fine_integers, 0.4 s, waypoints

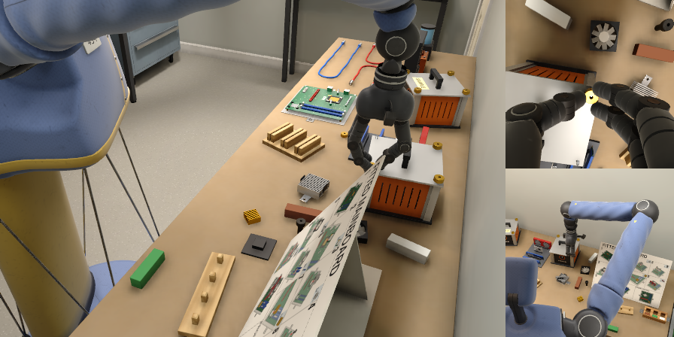R 760 -206 139, 0 1 -100, -97 24 0, 6, tips 0 -16 175, 15 13 177, -15 12 177. Base. Camera 463 -979 662, 4 82 -57, 100 -4 1
75999,-20560,13907,-19332,24679,25,626,0,-1628,17541,1517,1270,17684,-1517,1226,17672,0,0,0

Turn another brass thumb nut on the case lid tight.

75884,-20704,13657,-8299,30287,60,338,0,-1377,17463,1517,1163,17685,-1517,1261,17701,-4,3,4
